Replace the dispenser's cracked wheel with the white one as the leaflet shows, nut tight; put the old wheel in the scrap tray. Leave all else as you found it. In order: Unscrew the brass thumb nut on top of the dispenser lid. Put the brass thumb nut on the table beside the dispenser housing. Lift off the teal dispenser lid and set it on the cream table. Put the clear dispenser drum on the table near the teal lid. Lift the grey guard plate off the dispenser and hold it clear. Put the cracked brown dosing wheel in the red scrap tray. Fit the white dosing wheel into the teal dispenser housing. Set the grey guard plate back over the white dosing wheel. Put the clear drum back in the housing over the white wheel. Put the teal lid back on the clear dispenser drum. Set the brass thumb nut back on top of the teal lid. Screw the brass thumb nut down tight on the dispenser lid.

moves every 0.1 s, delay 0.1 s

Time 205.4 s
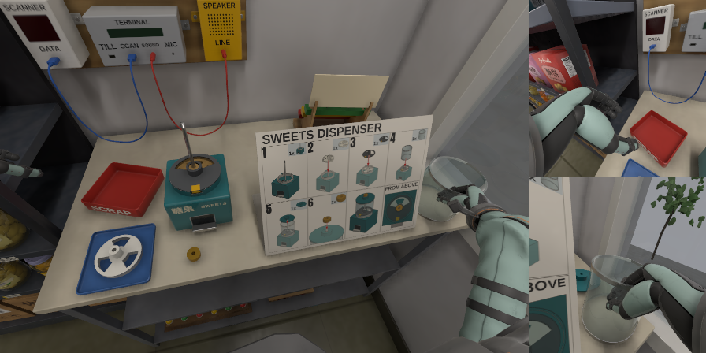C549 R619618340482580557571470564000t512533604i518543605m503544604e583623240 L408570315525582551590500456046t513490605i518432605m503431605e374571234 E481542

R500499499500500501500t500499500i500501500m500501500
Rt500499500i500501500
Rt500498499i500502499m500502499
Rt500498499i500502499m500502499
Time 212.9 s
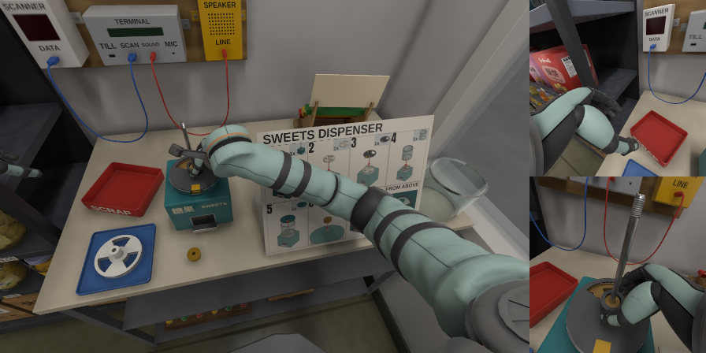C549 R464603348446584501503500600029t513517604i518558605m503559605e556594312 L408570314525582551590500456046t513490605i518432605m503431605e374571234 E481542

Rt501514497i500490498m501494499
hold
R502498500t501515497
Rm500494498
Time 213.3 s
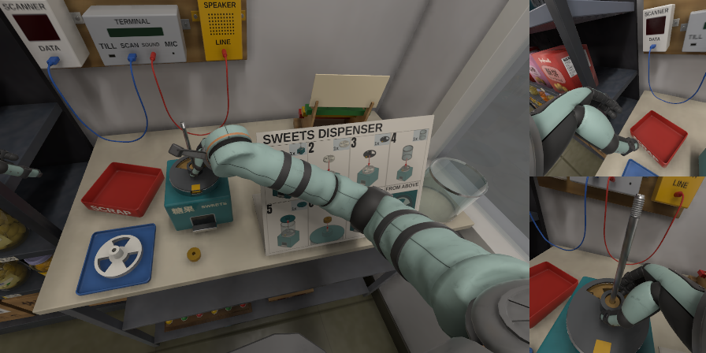C549 R464603348446584501503500600029t513517604i518558605m504559605e556594312 L408570314525582551590500456046t513490605i518432605m503431605e374571234 E481542

R502498499
hold
hold
R502491500
R501481500
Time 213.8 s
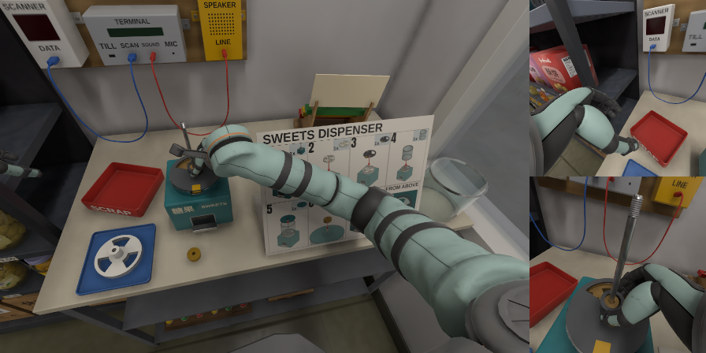C549 R464603348446584501503500600029t513516605i518558605m503558605e556594312 L408570314525582551590500456046t513490605i518432605m503431605e374571234 E481542

R501472499e495486509
R502465499t501517496 L503499500500501500500
R502459499 L512503505500503500500
R501456499t501519495i499489497m500494498 L523508512500506500500
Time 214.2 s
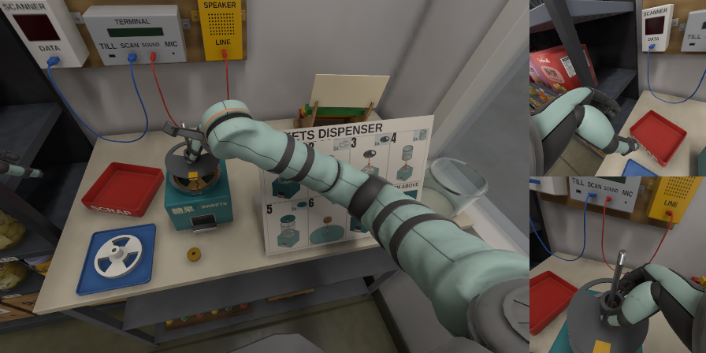C549 R464590348446584501503500600029t513516605i518558605m503558605e554589316 L409571315526582551589500455046t513490605i518432605m503431605e374571234 E481542

R501455500t501521495i499488497m500493498 L533511518500508500500
R501455500t501522494i499487496 L540513521500510500500
R501456499 L544513523501511500500e524520530
R503455499501501500500 L545514523501511500500e527520529
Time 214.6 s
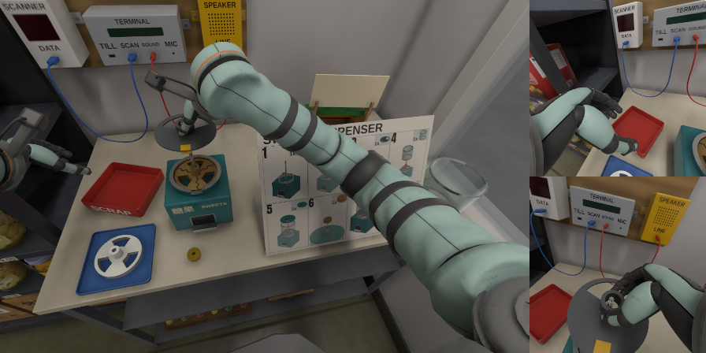C549 R464571348446584501503500600029t512517604i518558605m503559605e549578321 L424577323532582547583500444046t513490605i518432605m503431605e380576244 E481542

R513456502501504500500 L544515523500511500500e527518526
R524459505500508500500 L543516522500511500500
R534466507500509500500 L540517521501511500500
R541472509500509500500 L536518520501510500500
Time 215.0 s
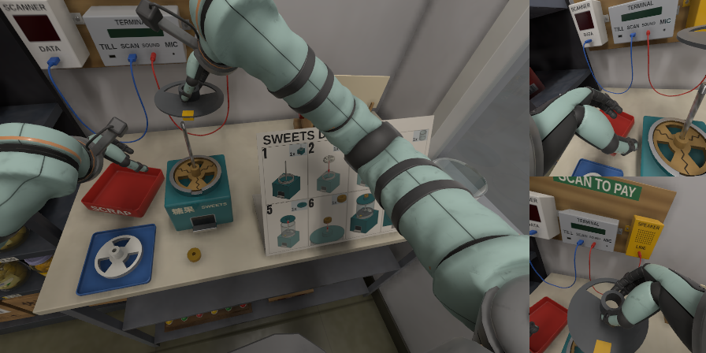C549 R471553350446584506511500599029t512517604i518558605m503559605e549565325 L443584334539582541572500431046t513490605i518432605m503431605e392584256 E481542

R545477511500510500500 L531518517500509499500
R546481512500510500500 L525517514500507499500
R545484511500509500500e539480497 L518515511501506500500
R545485511500510500500 L513513507501505500500
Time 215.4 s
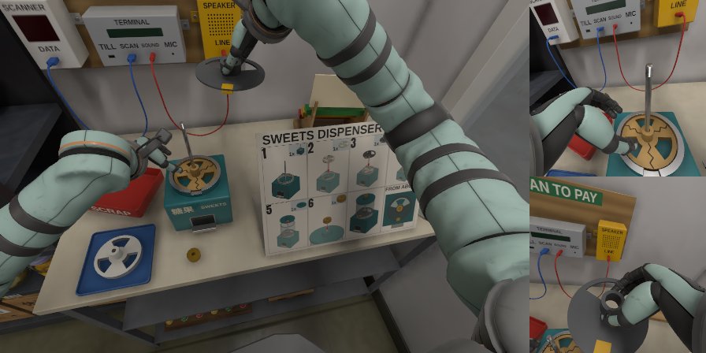C549 R490545355447584514525500597029t512517604i518558605m503559605e563555326 L455593341544582536563500422046t513490605i518432605m503431605e400588261 E481542

R542487510500509499500 L507507503
R538488509500508499500
R534490509500507500500e521496493
R529492507500506500500e516499494
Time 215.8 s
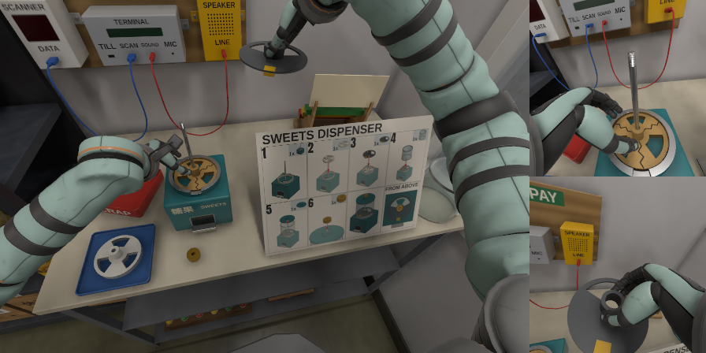C549 R508539361450584521538500593029t512517604i518558605m503559605e579548323 L458596343545582535560500420046t513490605i518432605m503431605e402590262 E481542

R524493506500505500500e512498495
R518493504500504499500e509498496
R510495501500503499500
hold
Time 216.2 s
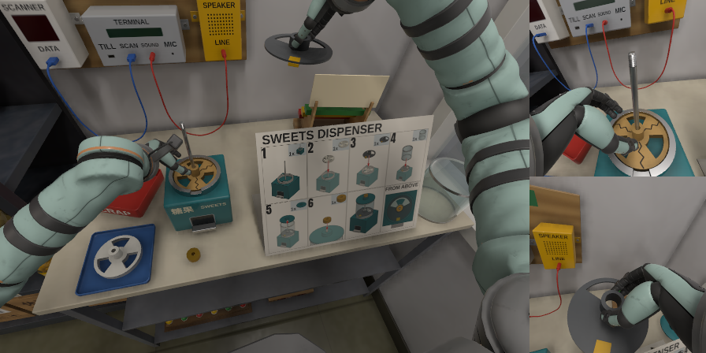C549 R518537364451584524544500590029t512517604i518558605m503559605e586547320 L458596343546582535560500420046t513490605i518432605m503431605e401590262 E481542

hold
hold
hold
hold
R498498498
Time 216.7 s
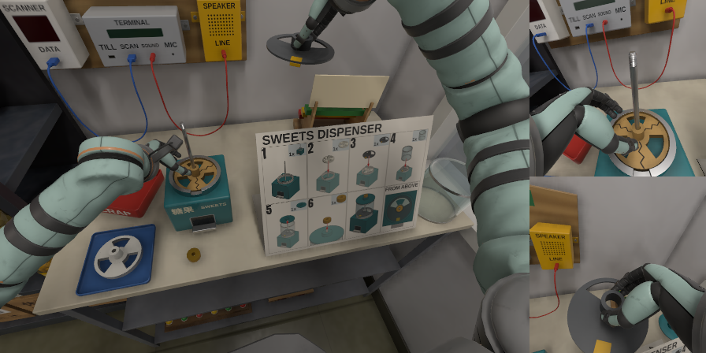C549 R519537364452584524545500589029t512517604i518558605m503559605e586547320 L458596343546582535560500420046t513490605i518432605m503431605e402590262 E481542

hold
hold
hold
L504505502t500494500i500505500m500505500
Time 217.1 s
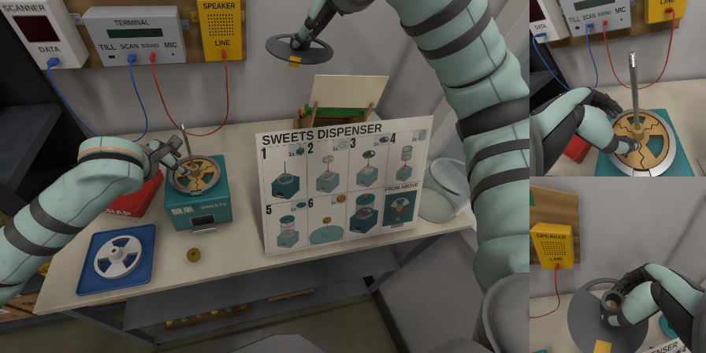C549 R518537364452584524545500589029t512517604i518558605m503559605e586547320 L458596343546582535560500420046t513490605i518432605m503431605e402590262 E481542

Rt502521495m501492497 L508512506
R500499498 L509514507i500505500m500505500
L508512505t500495500i500505500m500505500
L506509503t500495500i500505500m500505500
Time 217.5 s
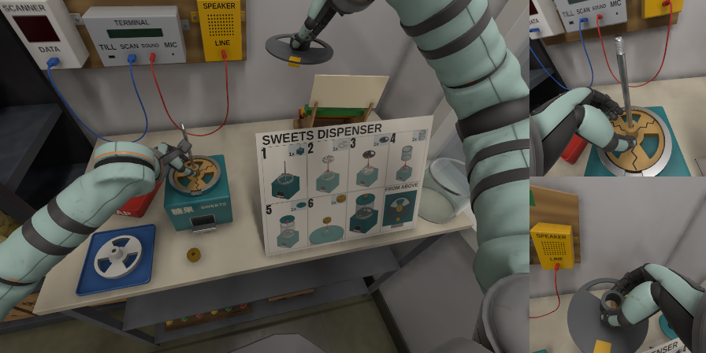C549 R518537364452584524545500589029t512517604i518558605m503559605e586547320 L461600345546582534560500420037t513485605i518436605m504436605e404592262 E481542

L504507502i500505500m500505500
Rt502515497i500491498m500495498 L502503500t500495500i500505500m500505500
Lt500495500i500506500m500505500
Lt500495500i500506500m500505500
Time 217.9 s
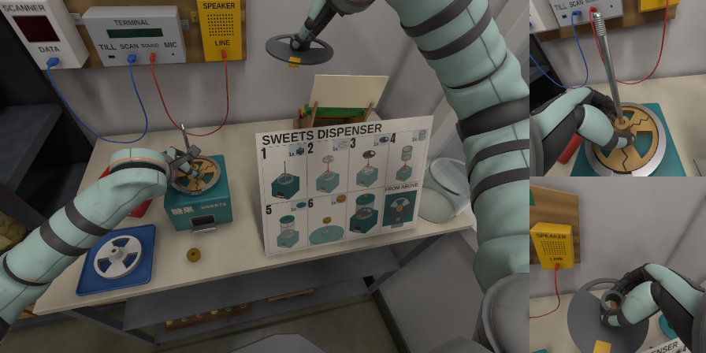C549 R518538364452584524545500589029t512516605i518558605m503558605e586547320 L463604347546582535560500420027t513481605i518442605m504441605e406593263 E481542

Lt500495500i500506500m500505500
Lt500495500i500506500m500505500
Lt500499500i500502500m500501500
L500498499t501491498i500506498m500502499
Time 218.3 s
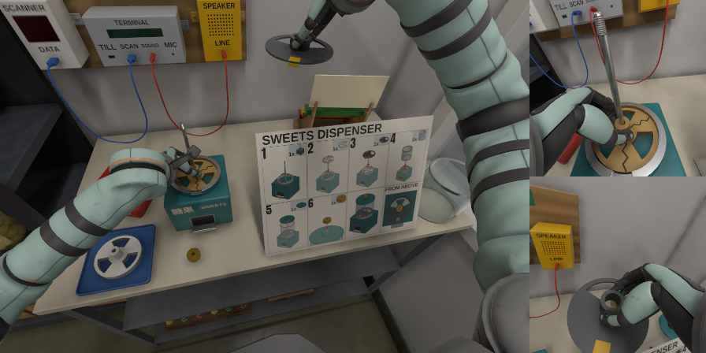C549 R518538364452584524545500589029t513516605i518558605m503559605e586547320 L463604347546582535560500420017t513477605i518447606m503447606e406593263 E481542

L499498500t501483494i499510496m500504497
Lt502478492i499514495m500507497
Li499513495
Lt501485495i500509497m500505499
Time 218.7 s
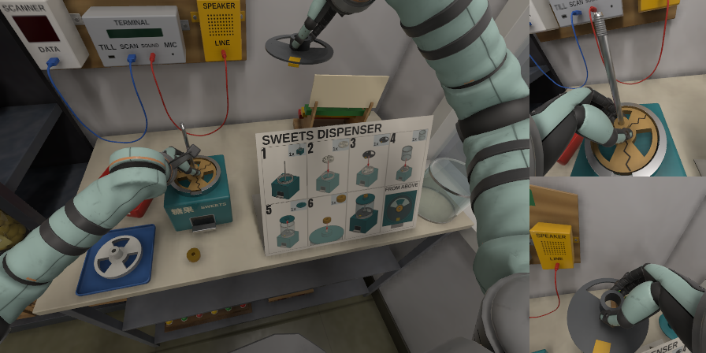C549 R518538364452584524545500589029t513516605i518558605m503559605e586547320 L462604347546582535560500420014t513475605i518449605m503447605e406593263 E481542

hold
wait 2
L499490499
L499479499e498490507
L499469498t501483494i499510496m501506497e498485511
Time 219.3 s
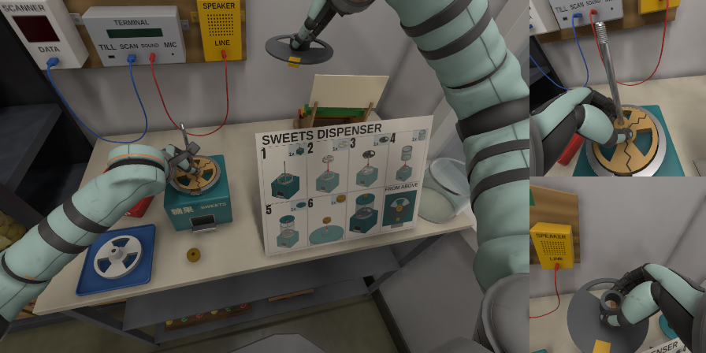C549 R518538364452584524545500589029t513516605i518558605m503559605e586547320 L462601347546582535560500420014t513475605i519450605m503447605e406593263 E481542

L499461498t501481493i498511496m501507497e499482513
L499455499t502479492i498512495e500478515
L499453499
L499453498
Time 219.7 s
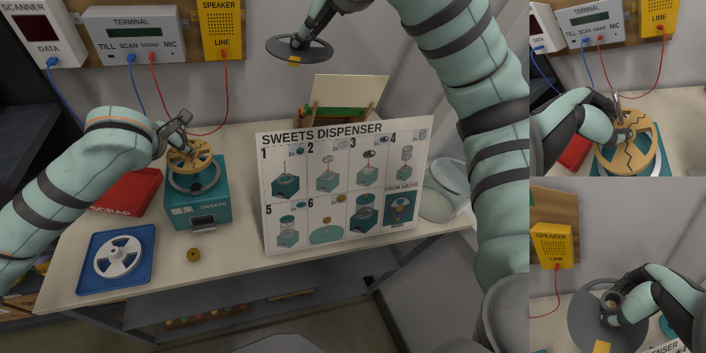C549 R518537363452584524545500589029t513516605i518558605m503559605e586547320 L462585347545582535560500420013t513475604i517450605m503448605e406585268 E481542

L499452498
L499452499
L496454499t500482494i500510496m500506498
L480463501500498500500t500486495i500508497m500505498
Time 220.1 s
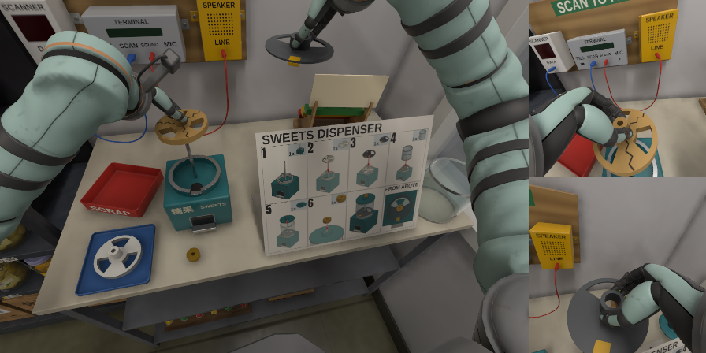C549 R518537363452584524545500589029t513516605i518558605m503559605e586547320 L462564347545582535560500420013t514474604i517450605m503448605e407572275 E481542

L463474503500495500500t500485495i500509497
L455494504500494500500t500483494i500510496m501506497
L452512505500493500500t500481493i500512496m501507497
L454524505501493500500t501480493
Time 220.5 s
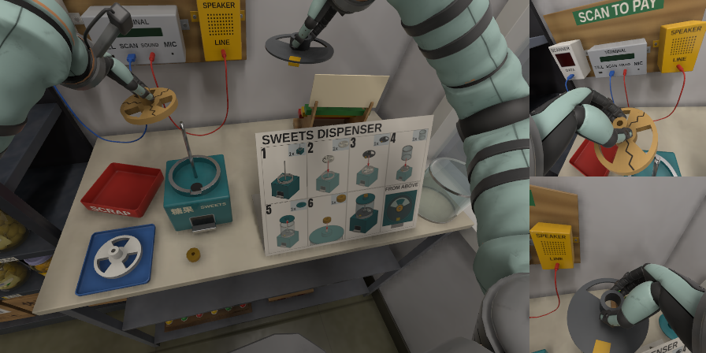C549 R518537363452584524545500589029t513516605i518558605m503559605e586547320 L446558349543582537566500425013t513474604i518450605m503447605e401566274 E481542

L458531505501494500500
L462536504500494500500m500508497
L466539503500493500500
L469541503500493500500
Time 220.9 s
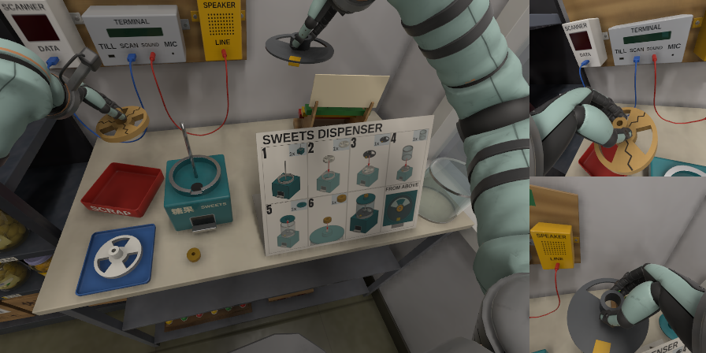C549 R518537363452584524545500589029t513516605i518558605m503559605e586547320 L428573352540582541573500431013t513474604i518450605m504447605e395575265 E481542

L472543503500494500500
L474545503500494500500
L476545502501493501500
L480544501501493501500
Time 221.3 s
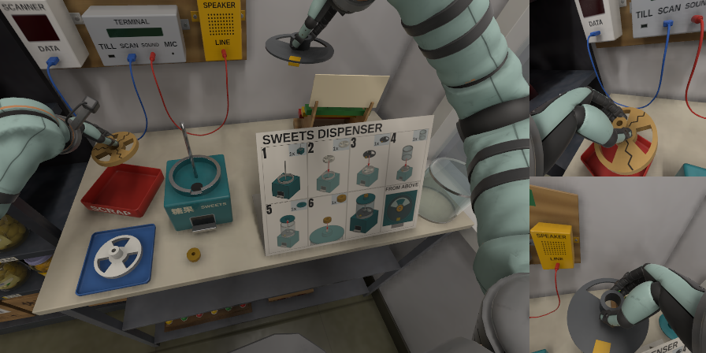C549 R518537363452584524545500589029t513516605i518558605m503559605e586547320 L416593354535582545579499439012t513474604i518450605m503447605e392585256 E481542

L484541501500494500500
L488537500500495500500
L491532500500496500500
L493526500500497500500
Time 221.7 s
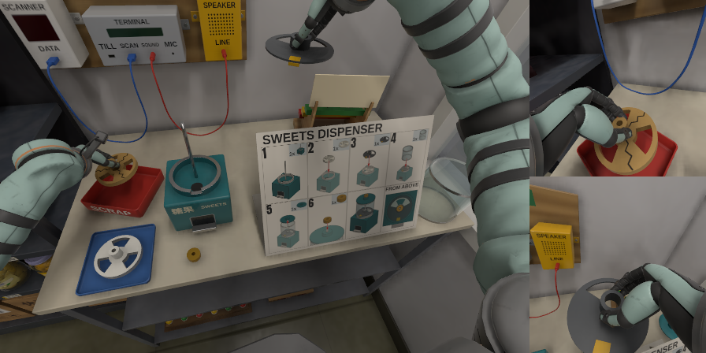C549 R518537363452584524545500589029t513516605i518558605m503559605e586547320 L409611355531582548584500445012t513474604i518450605m503447605e394592251 E481542

L495519499501497500500
L497510499
L499502499
hold
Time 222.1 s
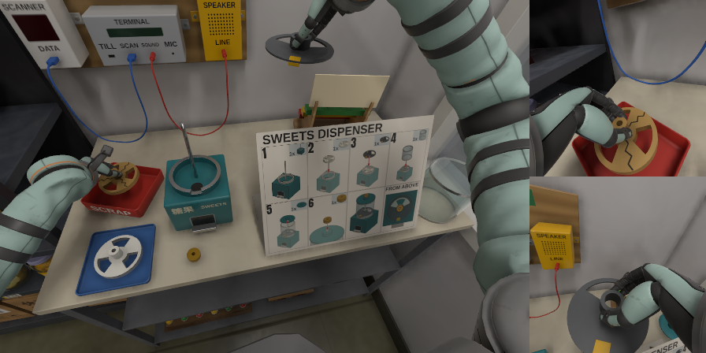C549 R518537363452584524545500589029t513516605i518558605m503559605e586547320 L407619356530582549586500448012t513474604i518450605m503447605e396596250 E481542

hold
L499506500e500498502
L498514500
L498518500
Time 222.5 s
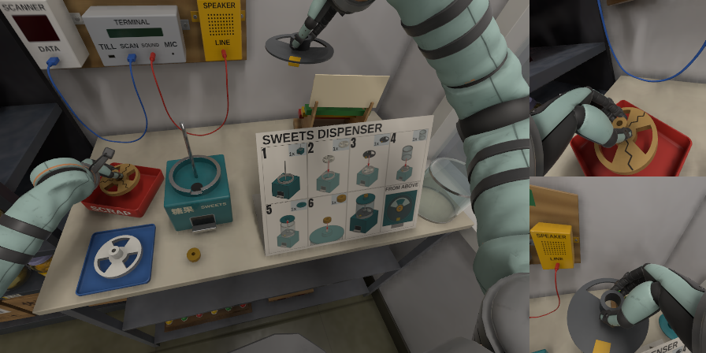C549 R518537363452584524545500589029t513516605i518558605m503559605e586547320 L406621356530582549586500448012t513474604i518450605m503447605e395596250 E481542

L499520499499500500500
L500518498
L501515498
L500510499
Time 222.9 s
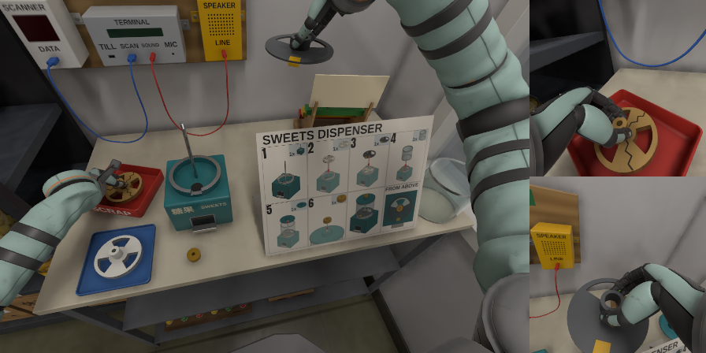C549 R518537363452584524545500589029t513516605i518558605m503559605e586547320 L406630356530582549586500448012t513474604i518450605m503447605e397598249 E481542

L500506499
L500503499
hold
hold
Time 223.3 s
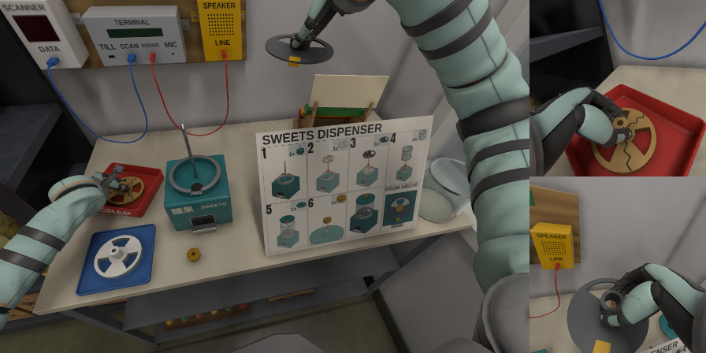C549 R518537363452584524545500589029t513516605i518558605m503559605e586547320 L406633356530582549586500448013t513474604i518451605m503447605e398599249 E481542

Lt502485495i499509497m500506498
Lt500495499i499503499m500502500
Lt500501500i500499500m500499500
Lt500501500i500499500
Lt500501500i500498500m500498500
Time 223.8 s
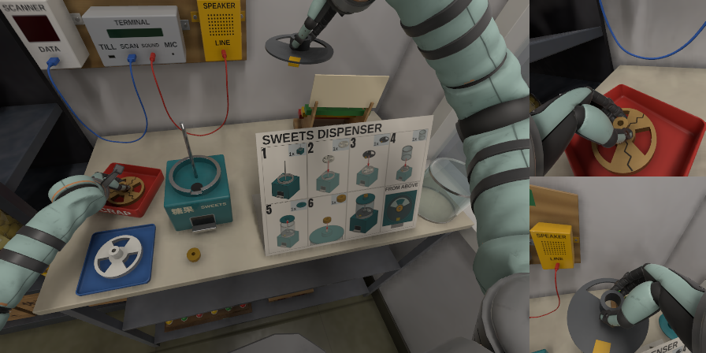C549 R518537364452584524545500589029t513516605i518558605m503559605e586547320 L406633356530582549586500448015t513475605i518450605m503447605e398599249 E481542

Lt500502500i500498500m500497500
Lt500505500i500492500m500494500
Lt500511500i500487500m500489500
Lt500513500i500485500m500487500
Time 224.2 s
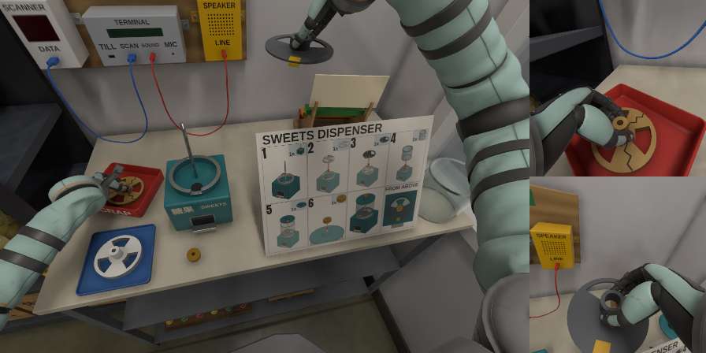C549 R518537363452584524545500589029t513516605i518558605m503559605e586547320 L406633356530582549586500448023t513479605i518445605m503442605e398599249 E481542

Lt500510500m500491500
Lt500505500i499494500
hold
hold
hold
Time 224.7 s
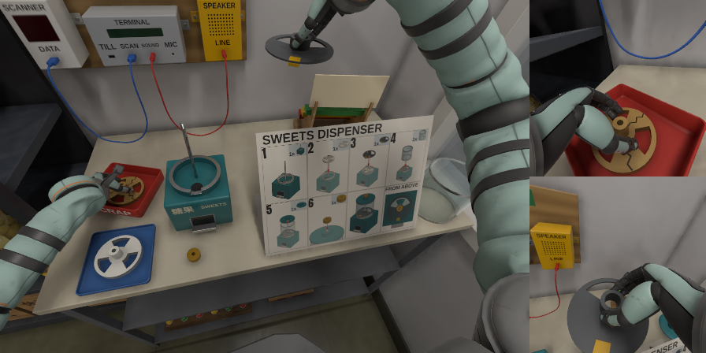C549 R518537363452584524545500589029t513516605i518558605m503559605e586547320 L406633356530582549586500448046t513490605i518431605m503431605e398599249 E481542

L500497498
L497490494
L494482488
Rt500515497i498490497m501495499 L494477478500501501500e483495484
L496474469500503501500
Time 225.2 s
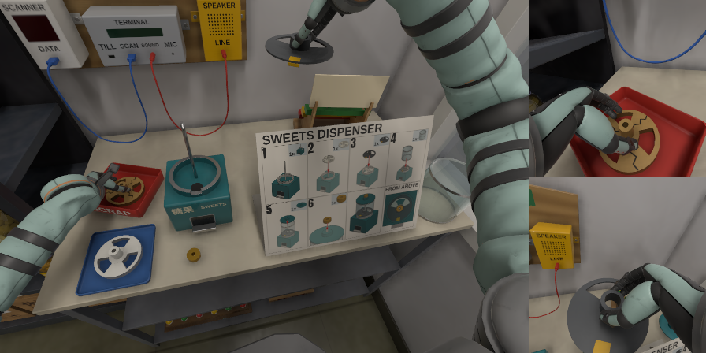C549 R518537363452584524545500589029t513516605i518558605m503559605e586547320 L405630354530582549586500448046t513490605i517431605m503431605e396599246 E481542

L499476462499504500500
L502479457499504500500
L505483455499505501500
L508487454499505501500e483492465
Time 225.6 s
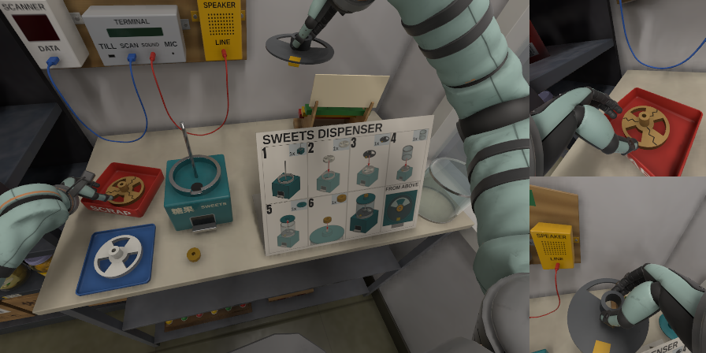C549 R518537363452584524545500589029t512516605i517558605m504559605e586547320 L404620338531583547583500444046t513490605i517431605m503431605e387597234 E481542

L510491454498504500500
L511496454498504500500
L513500458499504500500
L514504463499504500500
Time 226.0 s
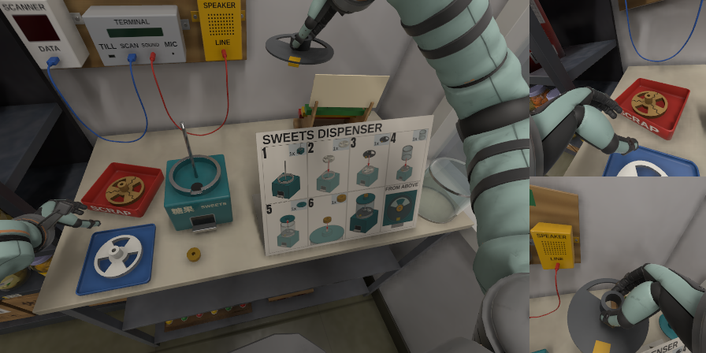C549 R518537364452584524545500589029t512516605i517558605m504559605e586547320 L408616318533584543579501439046t513490605i517431605m503431605e381594218 E481542

L514509471499503500500
L514513478499503500500
L513515487499503500500
L510514494499502500500
